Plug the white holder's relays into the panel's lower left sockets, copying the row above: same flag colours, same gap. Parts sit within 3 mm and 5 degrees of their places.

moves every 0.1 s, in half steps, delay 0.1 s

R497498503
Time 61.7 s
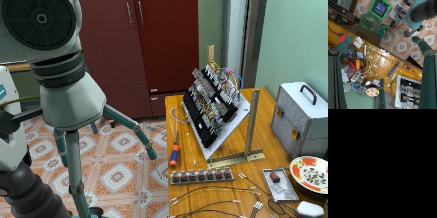C535 R465584315500600500498500600175t500404700i583548700m417548700e392502264

B500505500
B500517500
R498496506 B500534500
B500549500
B501557500
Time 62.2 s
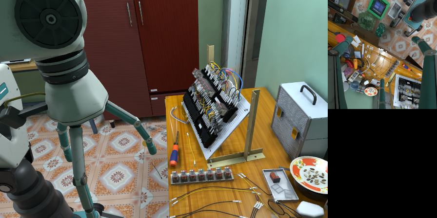C535 R465584321500600501498499600175t500404700i583548700m417548700e392501271

B501557500
B501549500
B500534500
B500516500
hold
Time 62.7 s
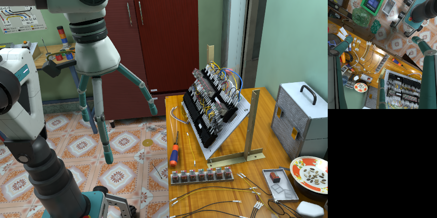C535 R465583351500600499498501600175t500404700i583548700m417548700e392502297

hold
hold
hold
hold
hold
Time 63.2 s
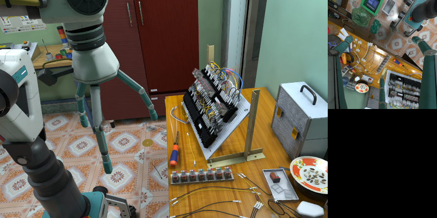C535 R465584346500600501499499600175t500404700i583548700m417548700e391503296

hold
hold
hold
hold
R497498501t500504499i496498499m504498499 B500500500
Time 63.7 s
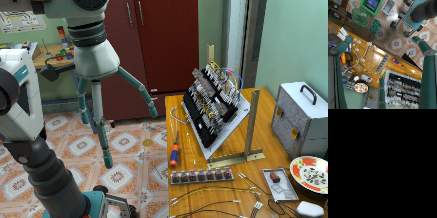C535 R465583348500600500498500600175t500404700i583548700m417548700e391502298

Rt500515503i486492504m514492504
Rt500524506i476486507m524486507
Rt500525504i476486505m524486505
Rt500518502i475486504m525486504
Rt500512499i475486501m525486501
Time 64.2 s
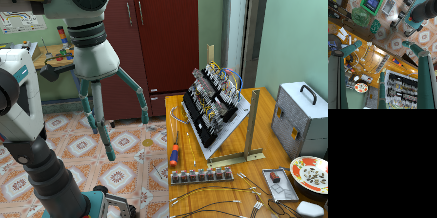C535 R465583348500600500498500600121t500431704i557533705m443533705e391502298

Rt500512499i476486500m524486500
Rt500511498i480489498m520489498
Rt500511498i486492497m514492497
Rt500510497i490494496m510494496
Rt500509497i492495496m508495496
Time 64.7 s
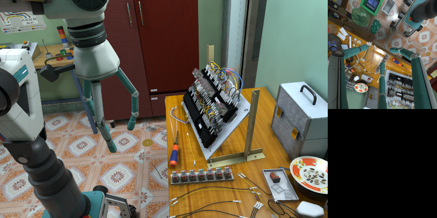C535 R465583348500600500498500600060t500450702i525515704m475515704e391502298

Rt500506498i493496496m507496496
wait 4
R496496505
R496494505
hold
R497496503
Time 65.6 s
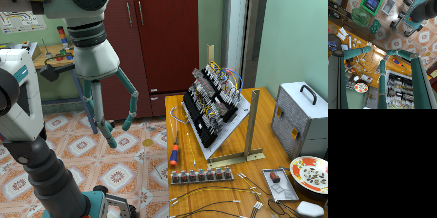C535 R465583348500600500498500600042t500457700i517510699m483510699e391502298

hold
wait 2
R498496499
R499494491501502498500
R498492480501506496500
R498492470502508494500
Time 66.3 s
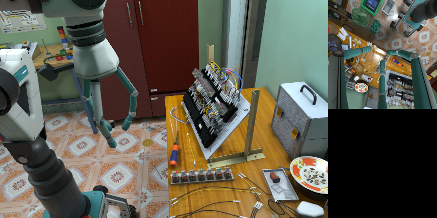C535 R465583348500600500499500600042t500457700i517510699m483510699e391502298

R497490459505510493500
R499490449505512491500e461524467
R500488441507514492500
R496490433508516490500
R494494428508516490500e446546454
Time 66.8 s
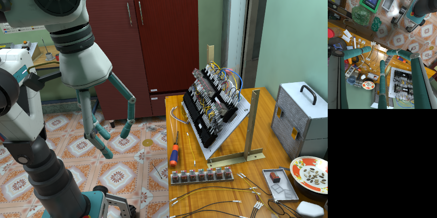C535 R465581338505600504507496600042t500457700i517510699m483510699e384506292

R493500423510518489500e443554450
R492504421510518489500e444562449
R492510421515518488500e445572447
R491518423515516488500e449582446
R494528428517514489500
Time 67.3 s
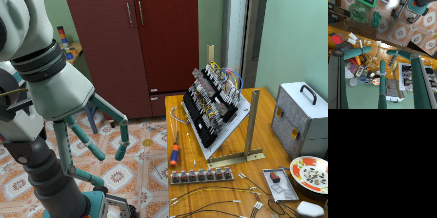C535 R465582323514598511518486597042t500457700i517510699m483510699e373516282

R495538435516512491500
R500546447518510491500e474610448
R506554460519508494500e485614452
R514560473519506494500e499622455
R521564488519502494500e513622462
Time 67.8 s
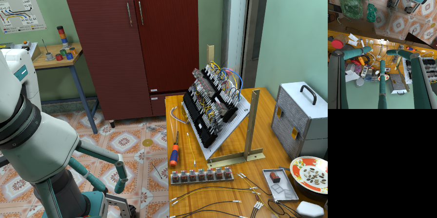C535 R465591311522595523524472593042t500457700i517510699m483510699e365536272

R528566504517498493500e528620469
R537566521517492495500e540612476
R546566539514488496500e557608482
R553562555512484496500e570596488
R558556571508482496500e581588499
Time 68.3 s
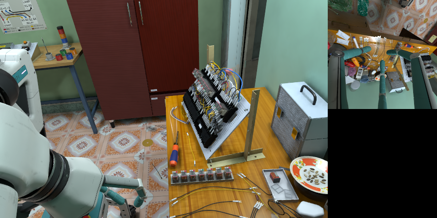C535 R472604314524590536520459589042t500457700i517510699m483510699e371560265

R561558587506484500500e594574505
R561560604506488506500e608560512
R560560619505490510500e615546521
R559558635504488514500e630538533
R559556652500486517500e642522543
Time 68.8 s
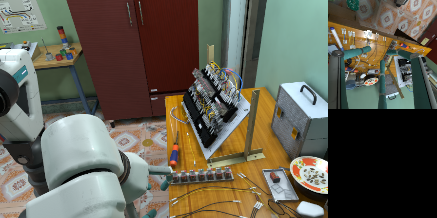C535 R484617332518589543513455588042t500457700i517510699m483510699e390575267

R548554654496484518500e642510554
R539548647490484516500e636496560
R533542637485484514500e627482566
R526536624481486510500e619470571
R518532610476488508500e605460571
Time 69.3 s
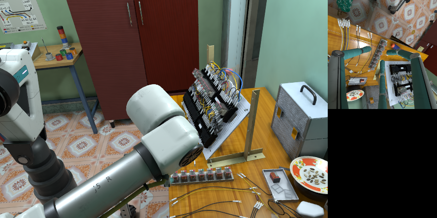C535 R493628361502592539508461592042t500457700i517510699m483510699e419577278

R516526594475488506500e595452574
R515522579471490503500e583448572
R514518564472492501500e571444569
R512514551471494498500e560446565
R512510538473496497500e547444559
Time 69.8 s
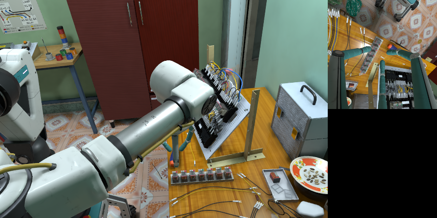C535 R496634378496598521502479598042t500457700i517510699m483510699e439567293

R511508529474496495500e541450557
R512504521479496495500e533458550
R509502516480498495500e524462540
R509500510484498497500e517468531
R506500506486500497500e514478526
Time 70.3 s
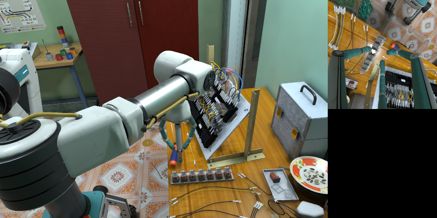C535 R499636382499600505499495600042t500457700i517510699m483510699e448557305

R505498504491500497500e510488519
Re504492508
hold
hold
hold
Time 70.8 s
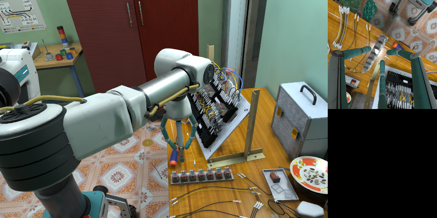C535 R500636382500600500499500600042t500457700i517510699m483510699e450553309

R497502501
R497514501
R499532502
R500558500
R502578501
R502590501
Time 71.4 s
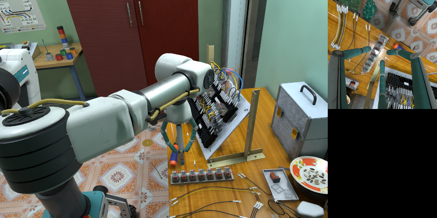C535 R500640382500600500499500600042t500457700i517510699m483510699e450555309

R500590500
R500578500
R500564500500500500500
R497550501
R497540501
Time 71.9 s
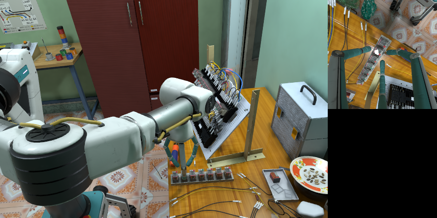C535 R500657381500600500499500600042t500457700i517510699m483510699e452563310

R497524501
hold
hold
hold
hold
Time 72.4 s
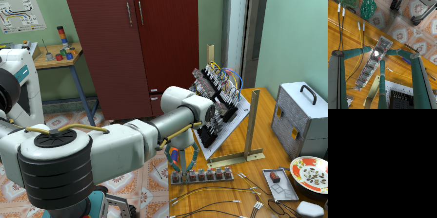C535 R500663381500600500499500600042t500457700i517510699m483510699e452566310

Rt500514500i490494500m510494500
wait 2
Rt500504500i496497500m504498500
Rt500506499i495496499m505496499
Rt500508498i494494498m506495498
Rt500510498i493493497m506493497
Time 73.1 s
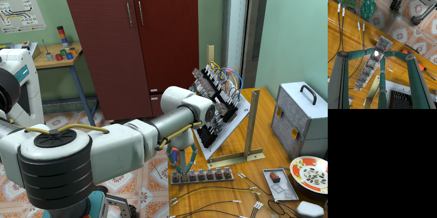C535 R500663381500600500499500600022t500469700i509506700m492506700e452566310

Rt500512498i493492496m506493497
Rt500513497i492491495m506492496
Rt500514497i492490495m506491496
hold
hold
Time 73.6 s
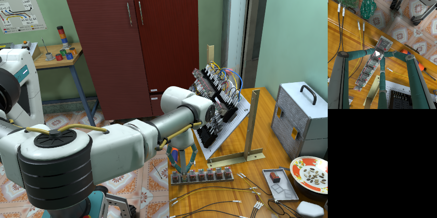C535 R500663381500600500499500600019t500470700i507505699m493505700e452566310

R499476502
R499450504
R498414512497496497500e497456503
R494394528494488494500e500440513
R490406558488472487500
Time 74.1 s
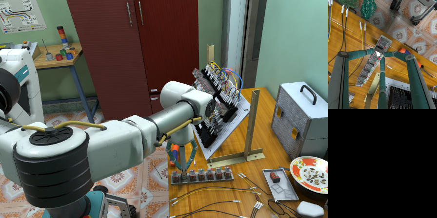C535 R500657381500600500499500600019t500470700i507505699m493505699e452563310

R486434588481458481500
R483464609477448475500
R482480617476444472500
R482488619476442472500
R480492618476442472500
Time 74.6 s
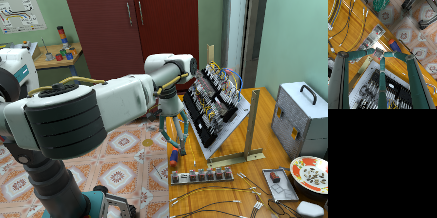C535 R499644397515598490473513595019t500470700i507505699m492505699e457552323

R480494618476442472500e527466617
R480494618476442471500
R480494616476442471500
R480494616476442471500
R481494614476442471500
